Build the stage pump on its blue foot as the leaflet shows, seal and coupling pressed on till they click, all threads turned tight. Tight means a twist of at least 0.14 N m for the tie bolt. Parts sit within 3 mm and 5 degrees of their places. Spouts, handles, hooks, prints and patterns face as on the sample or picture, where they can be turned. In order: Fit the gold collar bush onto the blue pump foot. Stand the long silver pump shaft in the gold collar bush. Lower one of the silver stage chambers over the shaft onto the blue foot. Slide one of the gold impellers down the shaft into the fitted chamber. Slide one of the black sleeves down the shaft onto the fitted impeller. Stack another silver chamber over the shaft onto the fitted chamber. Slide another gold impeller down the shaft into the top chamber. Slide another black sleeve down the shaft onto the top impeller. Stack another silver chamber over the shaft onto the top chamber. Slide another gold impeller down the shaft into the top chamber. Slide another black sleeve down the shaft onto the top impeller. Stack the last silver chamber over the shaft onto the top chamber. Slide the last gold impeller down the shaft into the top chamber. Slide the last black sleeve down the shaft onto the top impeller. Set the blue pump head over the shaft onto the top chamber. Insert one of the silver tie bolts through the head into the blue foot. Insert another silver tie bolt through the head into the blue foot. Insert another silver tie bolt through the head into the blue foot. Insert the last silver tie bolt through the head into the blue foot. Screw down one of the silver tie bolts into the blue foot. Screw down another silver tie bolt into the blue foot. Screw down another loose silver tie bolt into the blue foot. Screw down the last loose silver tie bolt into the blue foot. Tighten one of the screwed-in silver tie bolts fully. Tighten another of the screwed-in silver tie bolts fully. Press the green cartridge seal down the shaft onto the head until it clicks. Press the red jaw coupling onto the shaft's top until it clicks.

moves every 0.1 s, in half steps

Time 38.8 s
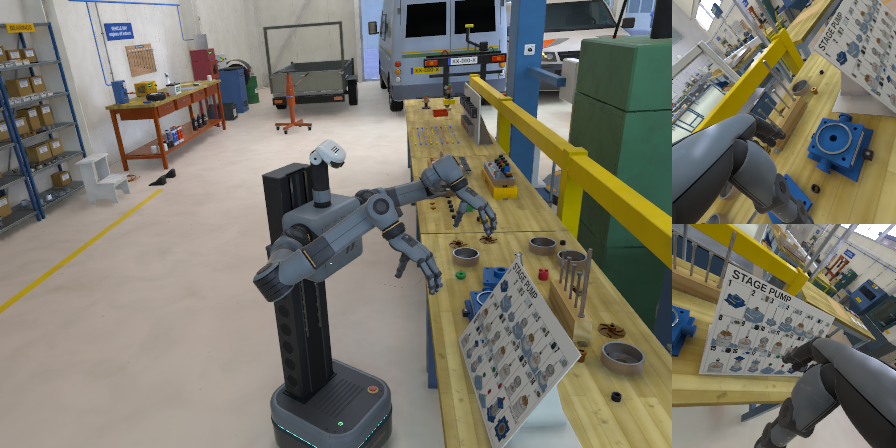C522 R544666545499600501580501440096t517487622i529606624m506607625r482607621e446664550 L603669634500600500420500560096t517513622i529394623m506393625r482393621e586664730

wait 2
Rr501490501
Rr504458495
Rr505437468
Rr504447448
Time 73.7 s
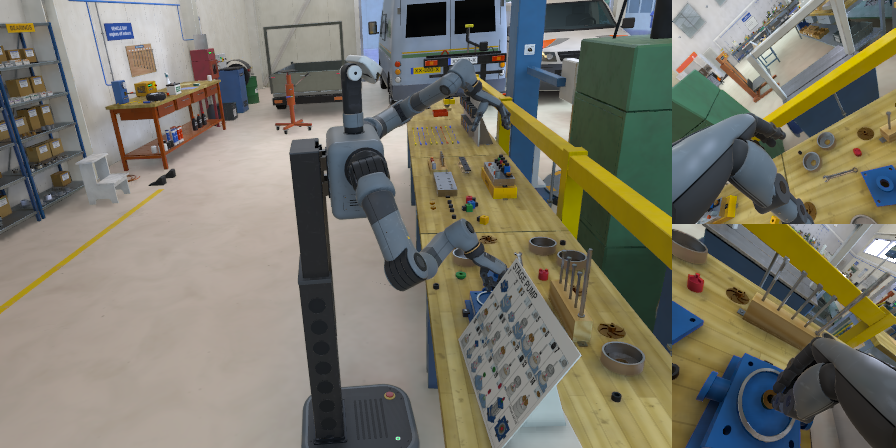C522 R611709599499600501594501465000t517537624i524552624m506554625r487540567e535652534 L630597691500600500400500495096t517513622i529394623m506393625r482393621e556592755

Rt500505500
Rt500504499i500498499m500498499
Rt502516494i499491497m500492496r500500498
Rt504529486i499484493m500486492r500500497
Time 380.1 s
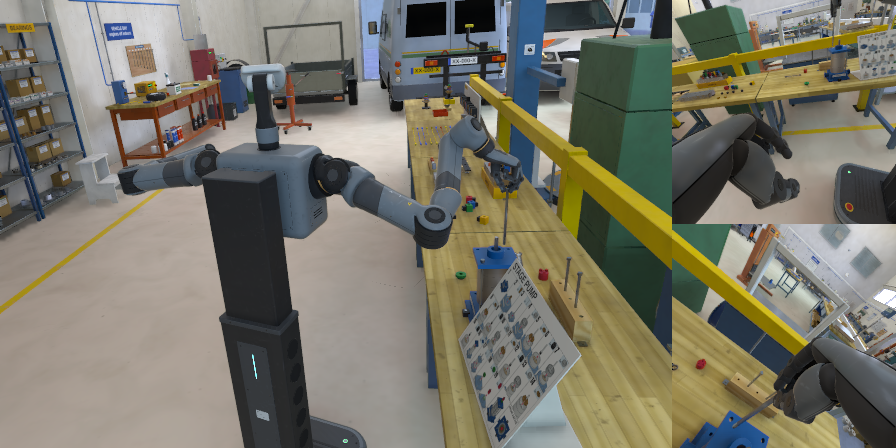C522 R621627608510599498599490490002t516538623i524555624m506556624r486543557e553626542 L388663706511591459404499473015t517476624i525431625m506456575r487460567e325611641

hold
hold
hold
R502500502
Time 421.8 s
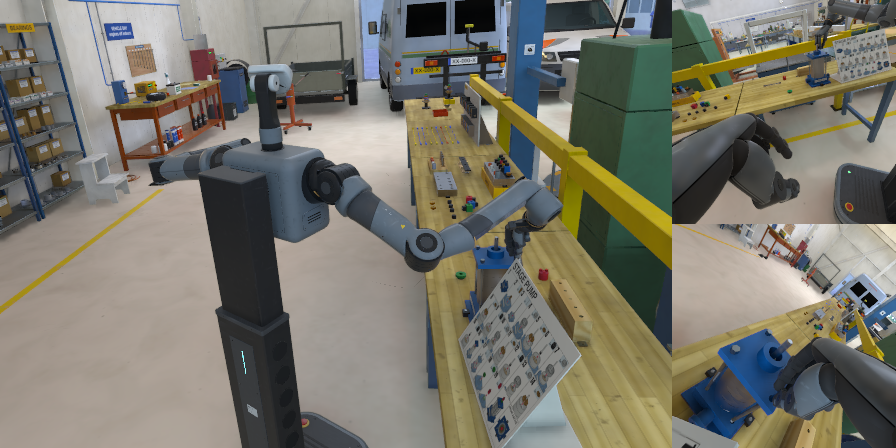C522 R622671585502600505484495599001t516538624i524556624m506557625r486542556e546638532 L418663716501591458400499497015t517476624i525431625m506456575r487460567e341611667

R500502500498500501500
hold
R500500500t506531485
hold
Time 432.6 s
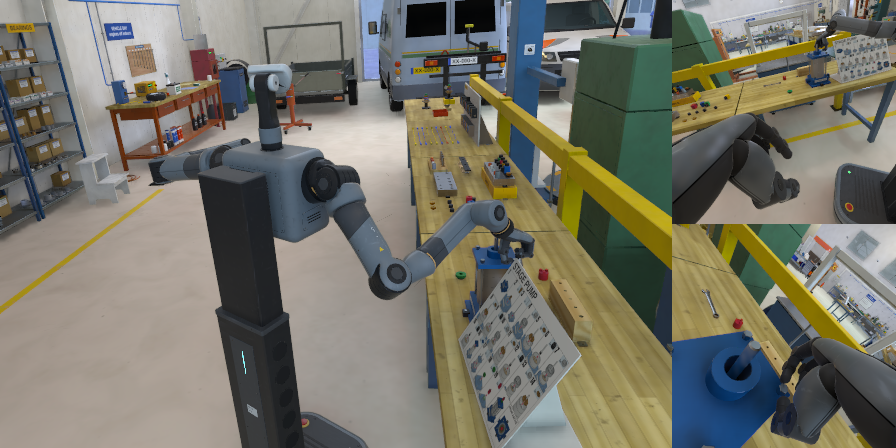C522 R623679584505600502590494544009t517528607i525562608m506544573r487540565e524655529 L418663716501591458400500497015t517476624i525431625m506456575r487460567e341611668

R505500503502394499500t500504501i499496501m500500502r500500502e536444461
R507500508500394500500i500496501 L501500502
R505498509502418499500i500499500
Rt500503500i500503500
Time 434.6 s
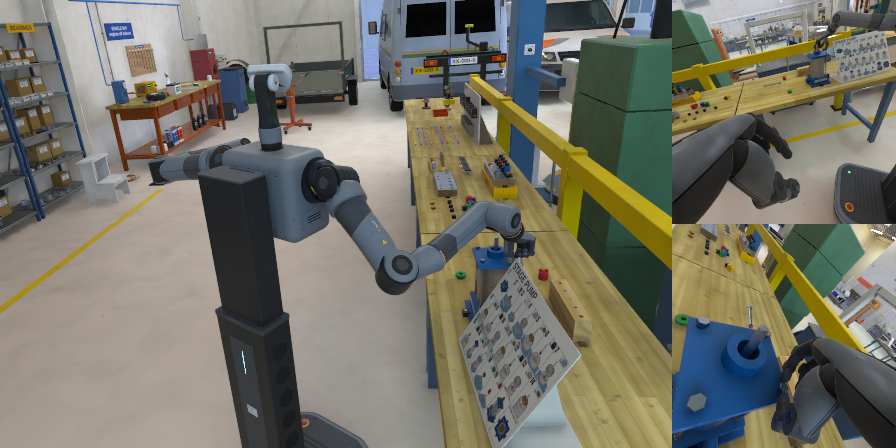C522 R623679584503600504566495575006t517530607i525562609m506544574r487540566e528648523 L418662716501591458400500497015t517476624i525431625m506456575r487460567e341611668

R505498509502420499500t500505500
Rt500503500i500501500
R501496502502494499500t501499499i500498499
R498498501502506499500t501507496i499491496m500500498r500500498
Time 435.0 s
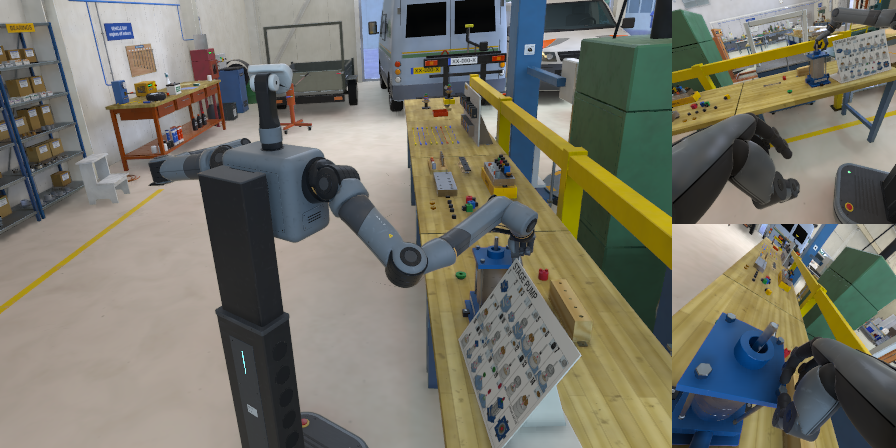C522 R624678586503600506546493589003t517532607i525559608m506544575r487540567e534643524 L418662715501591458400499497015t517476624i525431625m506456575r487460567e341611667

R500500500500528500500t503516491i499484490m500500497r500500497
R499502498498564501500t502514493i499487492
R499502496500590500500t503517492i499485491m500500497r500500497
R499502496502598499500m500500497r500500497e462552525
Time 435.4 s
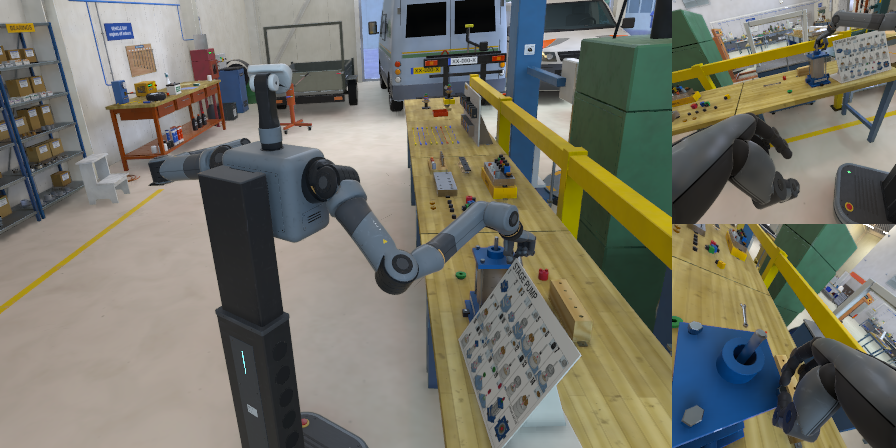C522 R624678585505600504582494556001t518534607i525557608m506544571r487540563e528647523 L418663716501591458400499497015t517476624i525431625m506456575r487460567e341611667

R499502496500598500500t501509496i499492496m500500499r500500499
R499502498500600500500t500499500i500500499m500500502r500500502
R497500497499580498500i500501499 L504500501
R497500497499542498500t500497500i500502500
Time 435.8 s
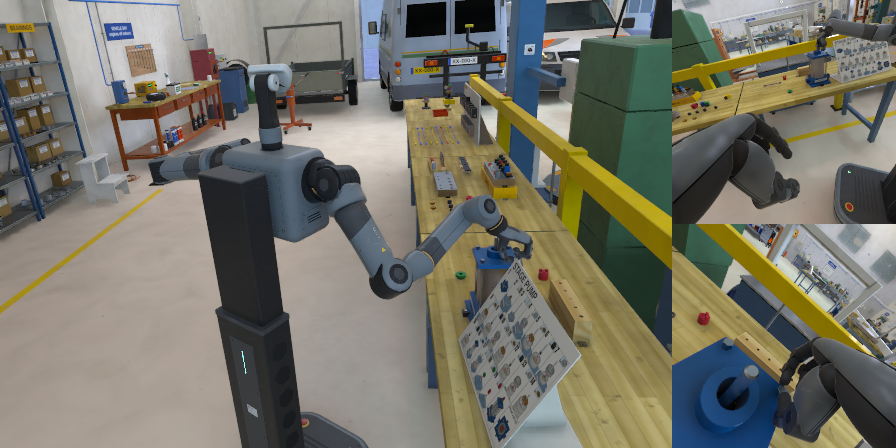C522 R623678584507600500600493498001t518533607i525558608m506544572r487540564e525658533 L418663716501591458400499497015t517476624i525431625m506456575r487460567e341611667

R497500499500490500500t500497500i500503500
R499500498499436503500t500496500i501505500
R501498497498404501500i501505500m500500501r500500501
R504498499500396500500i500504501m500500502r500500502
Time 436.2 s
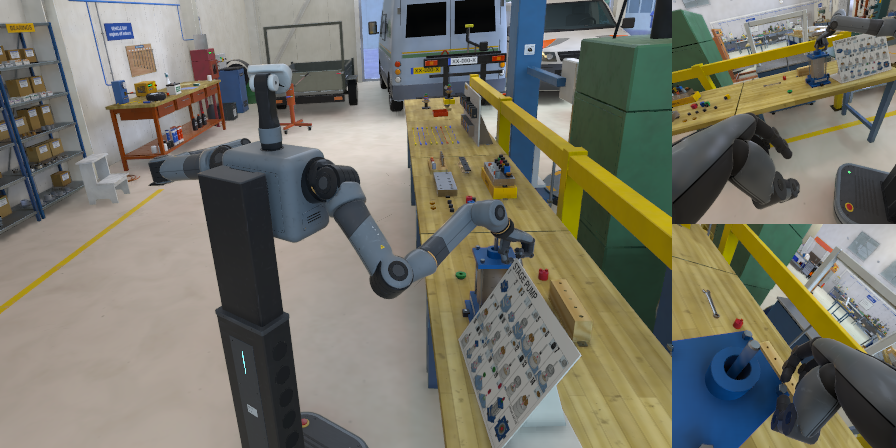C522 R623678584505600502589494544008t518529607i525563608m506544573r487540565e525653526 L418663716501591458400500497015t517476624i525431625m506456575r487460567e341611668

R506500505502396499500t500504500i500497501m500500502r500500502 L499500498
R507502508503394501500m500500502e553446488
R504500507502418499500i500495500e546466506
Rt500503500i500495500
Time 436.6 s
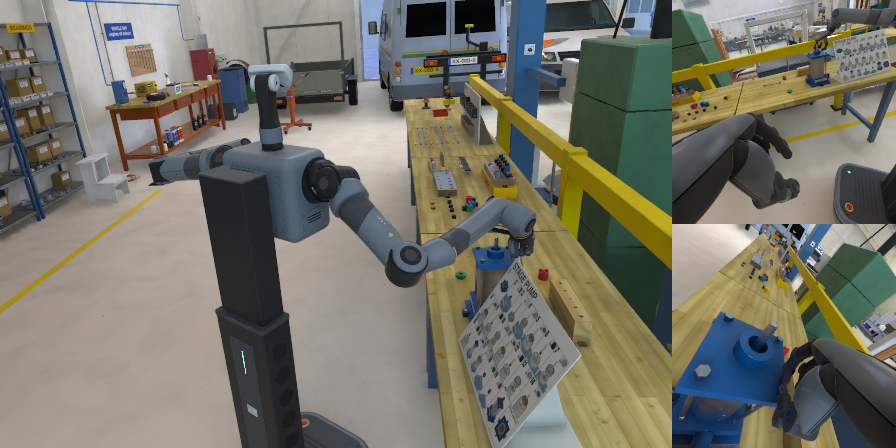C522 R624679585503600506545494589003t517532607i525559609m506544575r487540566e534642522 L418663715501591458400499497015t517476624i525431625m506456575r487460567e341611667

R501496502502496499500t500498500i500499500
R498498501500506500500t501504498i500496497m500500498r500500499
R499500498500528500500t501512494i499489493m500500497r500500497
R501502497500564500500t502514494i499488493 L501500502
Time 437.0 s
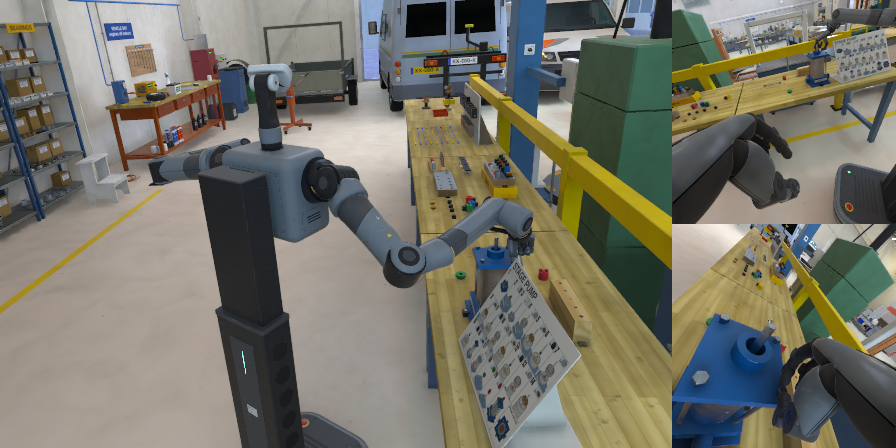C522 R624678585504600505558494581001t518533607i525557608m506544573r487540565e533642522 L418663715501591458400499497015t517476624i525431625m506456575r487460567e341611667

R499502496500590500500t502514494i499487493m500500497r500500497
R499502496500598500500t502515494m500500497r500500497e465550522
R499502496500598500500t501507497i500493496m500500499r500500499
R499502496500600500500t500499499i500500499m500500502r500500501
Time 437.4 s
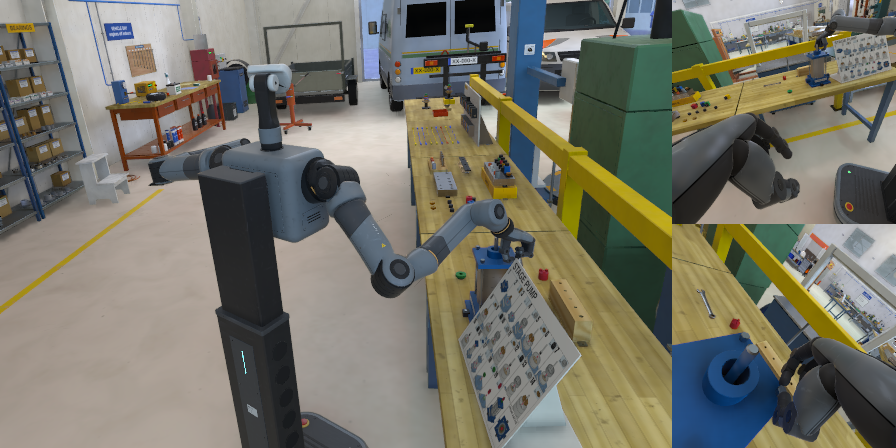C522 R623678585506600501597494524000t518534607i525557609m506544570r487540562e526652526 L418663716501591458400499497015t517476624i525431625m506456575r487460567e341611667

R497502497500580500500t500498499i500501499r500500502
R497500499500542500500t500497500i500502500
R497498499500514500500t500497500i500503500
Rt500496501i501505501r500500501
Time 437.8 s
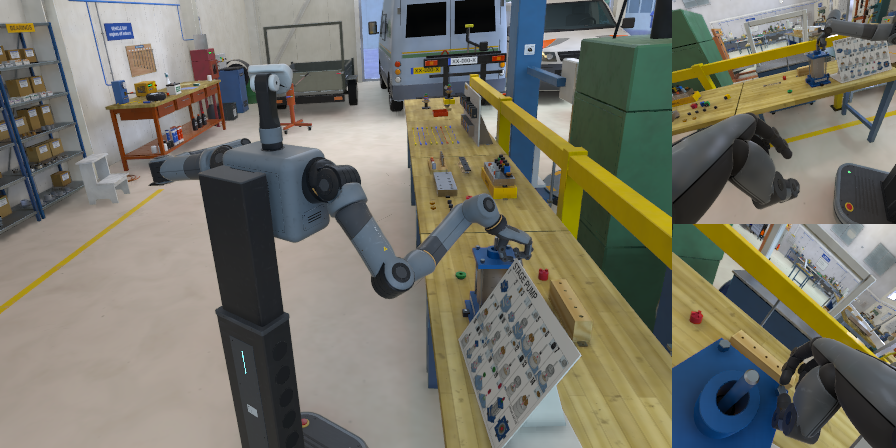C522 R623678584506600499600494495004t518531607i525559608m506544573r487540564e526657533 L418663716501591458400499497015t517476624i525431625m506456575r487460567e341611667

Ri501505501m500500501r500500502
R499500503m500500502r500500502
Ri500502500r500500502
R501500504500476500500
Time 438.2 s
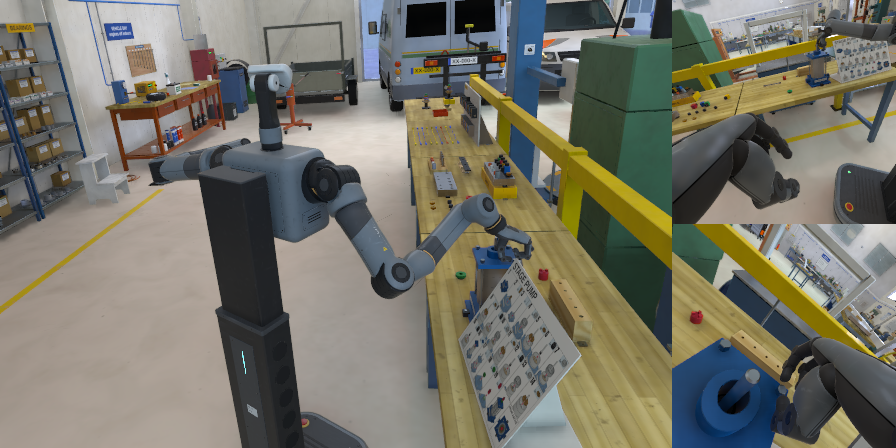C522 R623678585506600500600494497009t518528607i526564609m506544574r487540566e526657533 L418663716501591458400499497015t517476624i525431625m506456575r487460567e341611667

R503502503500434500500
R503500501498404501500
R502500499500394500500
R504500501502394499500t500505500i500495500
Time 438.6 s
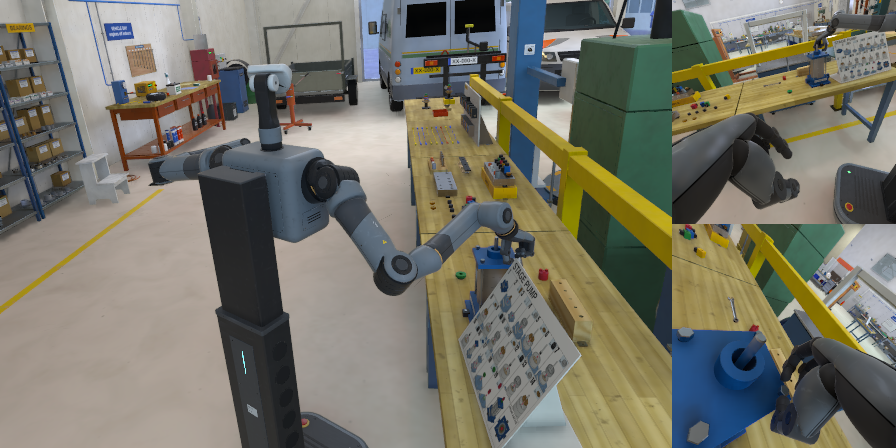C522 R623679585505600503579495561009t518528607i526564609m506544575r487540566e527648522 L418662715501591458400500497015t517476624i525431625m506456575r487460567e341611667

R506502505502396499500e549446489
R504498507502420499500
Ri500495500
R501496502502496499500t500499499i500498499
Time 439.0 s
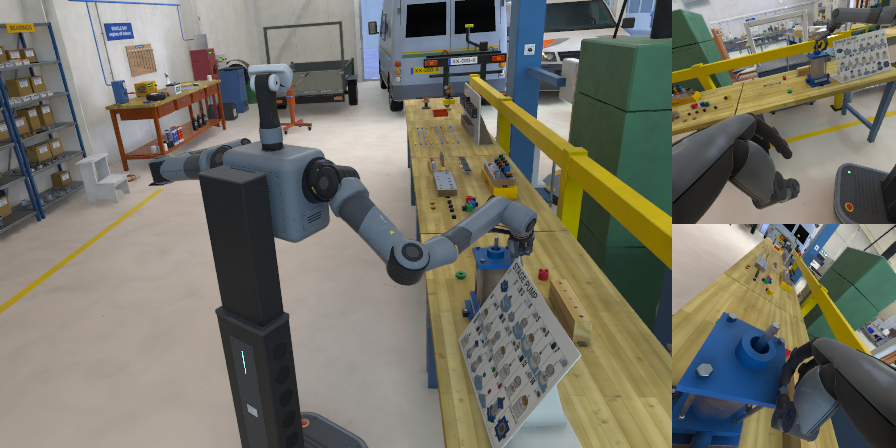C522 R624679586503600505545494589003t518531608i525558609m506544575r487540566e535640521 L418663716501591458400499497015t517476624i525431625m506456575r487460567e341611667

R501498502500506500500t501507496i500492496m500500498r500500498
R500500500500528500500t502516491i499487490m500500497r500500497
R502500499500564500500t503519490i499485490
R499500498500590500500t503519490i499485490m500500497r500500497
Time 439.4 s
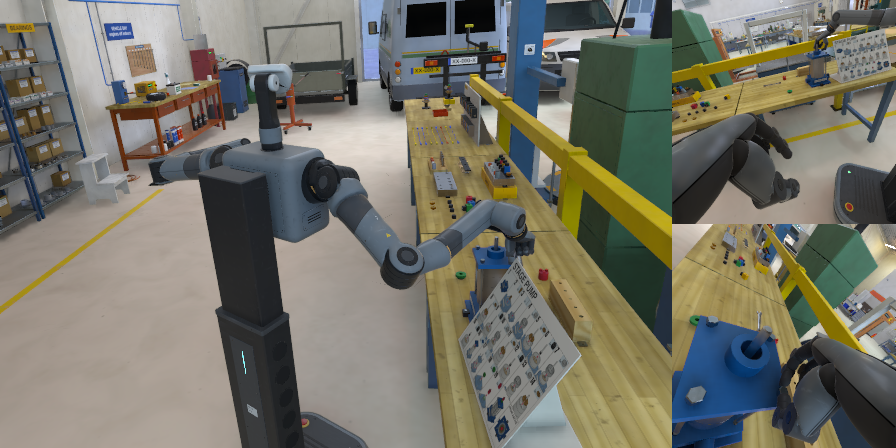C522 R624679586504600504571494570001t518532607i525556607m506544572r487540564e531642520 L418663716501591458400499497015t517476624i525431625m506456575r487460567e341611667

R499500496502598499500t503520489i499484489m500500497r500500497e465552522
R497500499502598499500t501510495i499491495m500500499r500500499
R497502499500600500500t500499500i500499500m500500502r500500502
R497500497500580500500t500498500i500501500 L502500499
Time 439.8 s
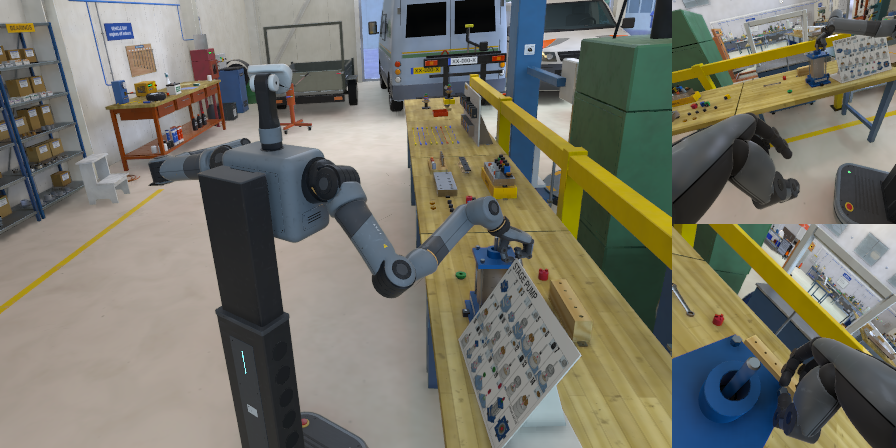C522 R623679585506600500600494507001t517532607i525556608m506544571r487540563e527653528 L418663716501591458400499497015t517476624i525431625m506456575r487460567e341611667

R495498497499542498500t501497500i500502500
R496498499500490500500t501497500i500503499
R499500498498436501500t500497500i500503499
R503500497498404501500t500498500i501505500
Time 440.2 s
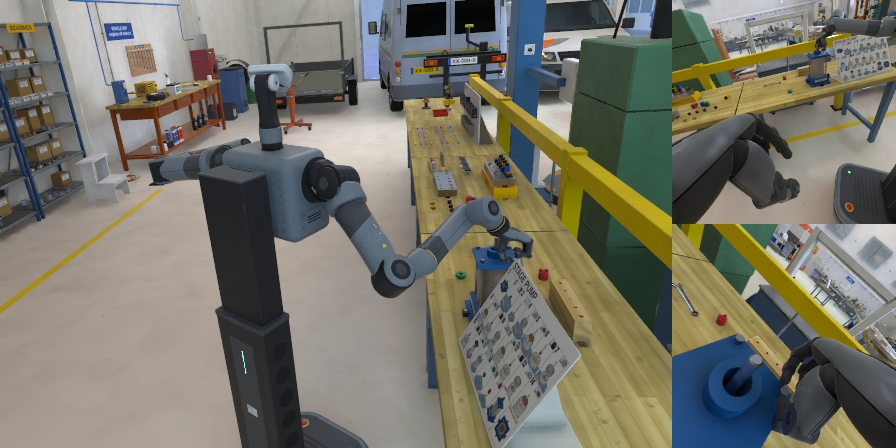C522 R623679585506600500596494527006t518529607i525559607m506544572r487540564e526653527 L418663716501591458400499497015t517476624i525431625m506456575r487460567e341611667

R504500499500396500500m500500502r500500501
R504500501503396501500t500504501i500497502m500500503r500500503
R506502506503396501500i500497501e549444491 L501500502
R505498509502420499500t500504500i500496501
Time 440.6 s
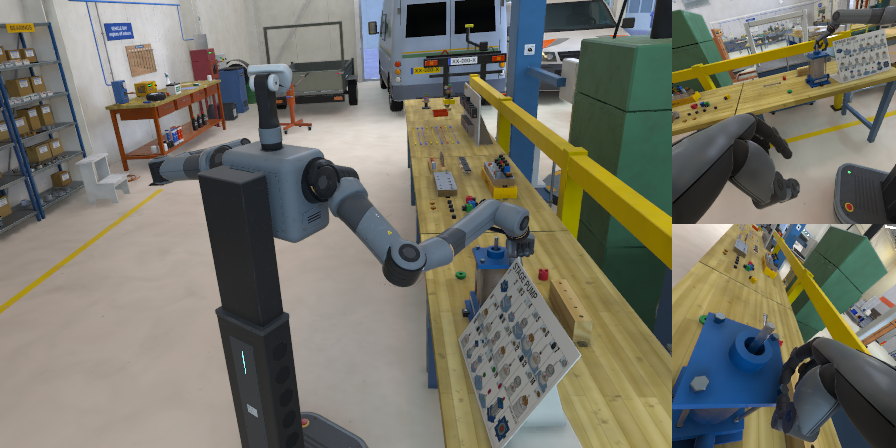C522 R624679586503600505553494585004t517531608i525559609m506544575r487540567e532640519 L418662715501591458400499497015t517476624i525431625m506456575r487460567e341611667

Rt500504500i500501500
R501496502502494499500t500502498i500497499m500500499 L498500501
R500496500502504499500t501510495i499491495m500500497r500500497
R500498500500528500500t503518490i499483490
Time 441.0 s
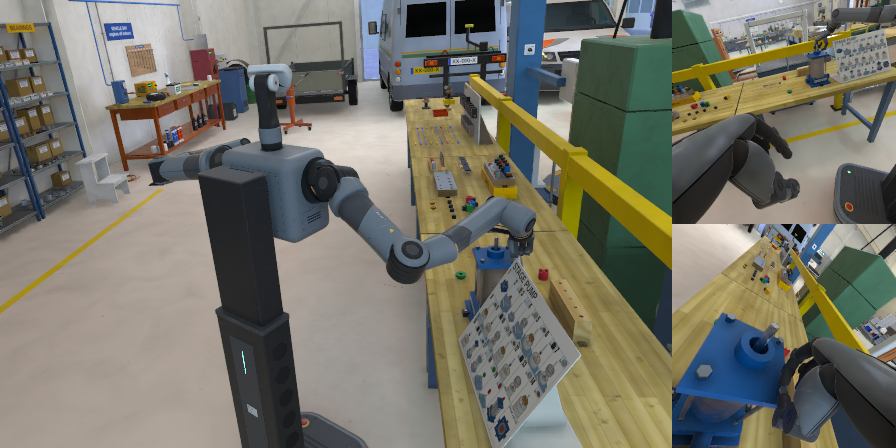C522 R624679586503600506548494587001t517532607i525556608m506544573r487541566e535638520 L418662715501591458400499497015t517476624i525431625m506456575r487460567e341611667

R500500500500564500500t504522487i499481486m500500497r500500497
R499502498500590500500t503520489i499483488m500500497r500500497e460536498
R497502499500598500500t503522488i498482487m500500497r500500497
R497500499500600500500t501511494i499490494m500500499r500500499
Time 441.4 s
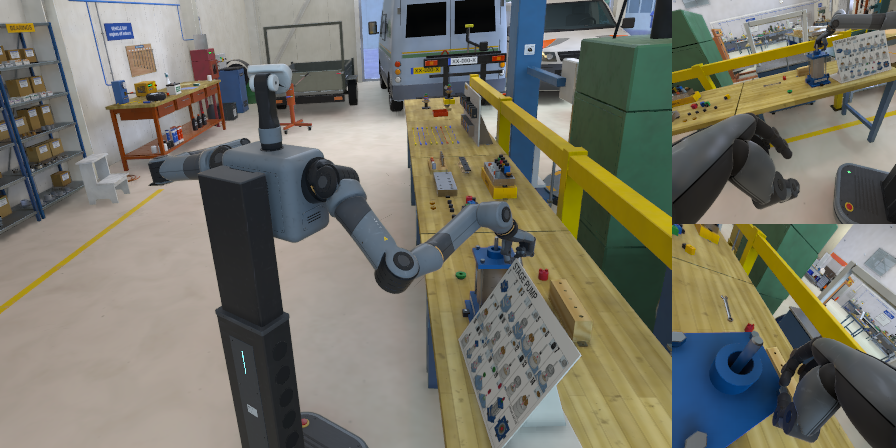C522 R624679585505600502591494541001t517533608i525556608m506544570r487541562e528645520 L418662716501591458400499497015t517476624i525431625m506456575r487460567e341611667

R497502499500598500500t500499500i500499500m500500502r500500502
R497500499499578498500t501498500i500501500
R496498499499542498500t501497500i500502500 L502500499
R496498499500492500500t501497500i500503500
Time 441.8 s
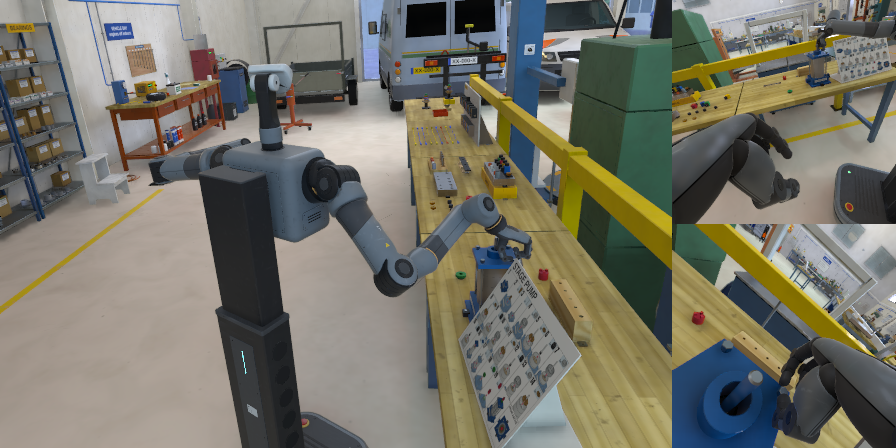C522 R623678585507600499600493498003t518531608i525558608m506544572r487541564e528653529 L418663716501591458400499497015t517476624i525431625m506456575r487460567e341611667

R499500498501436502500t500497500i500503500
R503502497500404500500t500497500i501506500m500500501r500500501
R503500497500396500500t500499500m500500502r500500502
R504500501500396500500t500505500i500496501m500500503r500500502e532434467 L500500500
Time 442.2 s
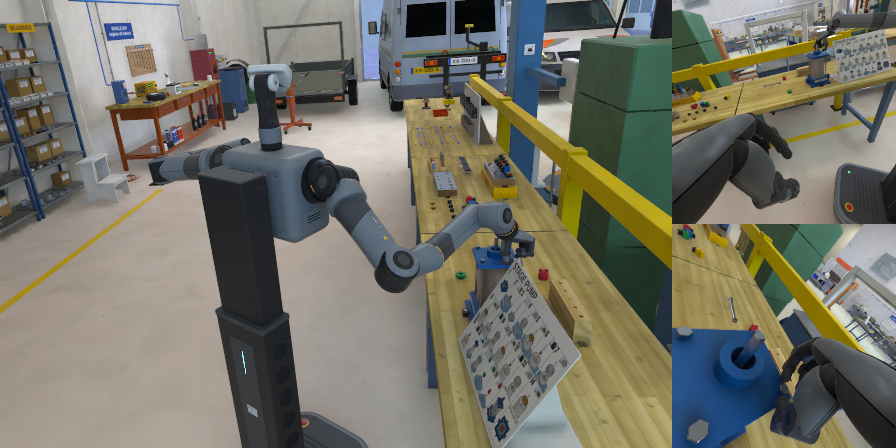C522 R623679585505600503579495561009t517528608i525563608m506544573r487541565e528644519 L418662715501591458400500497015t517476624i525431625m506456575r487460567e341611667

R506500506500394500500t500505500i500496501r500500502
R505500509502420499500i500495500
R502496508t500503500i500500499
Rt501503498i500495497m500500499
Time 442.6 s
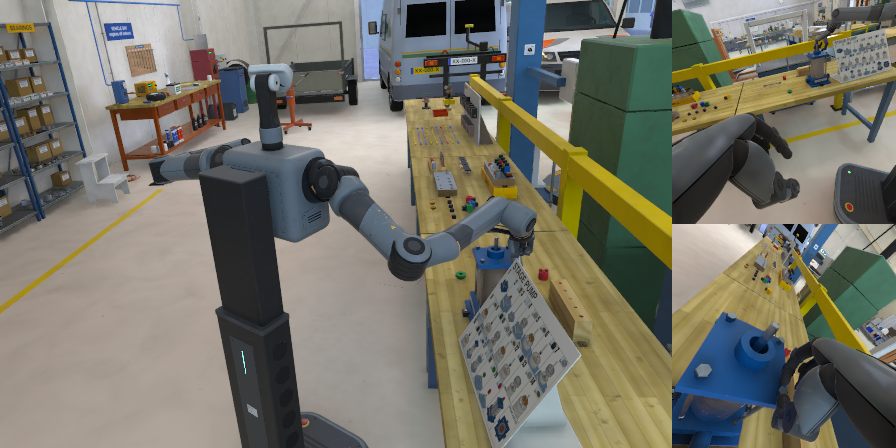C522 R624679586503600505545494589003t517531608i525558609m506544575r487541567e535636519 L418663716501591458400499497015t517476624i525431625m506456575r487460567e341611667

R500498500502504499500t502513493i499487492m500499497r500500497
R500500500500528500500t503521487i498481487 L498500501
R500502500499564503500t503520488i499483488m500500497r500500497e469520489
R499500498501588502500t503519491i499484491m500500497r500500497
